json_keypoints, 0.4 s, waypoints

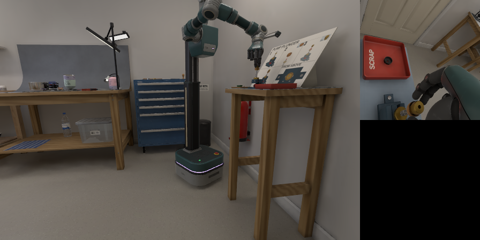R 593 -97 991, 0 0 -100, 40 -91 0, 26, tips 15 27 124, 24 67 125, 7 67 125, -10 41 64, -22 39 59. Base. Camera 1120 -1039 884, -79 58 -20, 59 80 -2
{"arm": {"points": [592.7, -97.1, 1110.6, 583.7, -75.7, 990.7, 602.1, -117.3, 990.6], "thumb": [15.5, 26.7, 124.3], "index": [23.8, 67.4, 125.2], "middle": [6.6, 67.0, 125.3], "ring": [-10.0, 40.6, 64.0], "little": [-21.7, 39.3, 59.5]}, "base": [0.0, 0.0, 0.000]}

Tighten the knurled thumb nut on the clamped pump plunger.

{"arm": {"points": [592.3, -96.1, 1110.5, 581.5, -75.6, 990.6, 604.1, -114.8, 990.5], "thumb": [15.4, 26.8, 124.3], "index": [23.8, 66.6, 125.1], "middle": [6.6, 67.5, 124.8], "ring": [-10.0, 40.7, 65.3], "little": [-21.4, 39.3, 59.6]}}
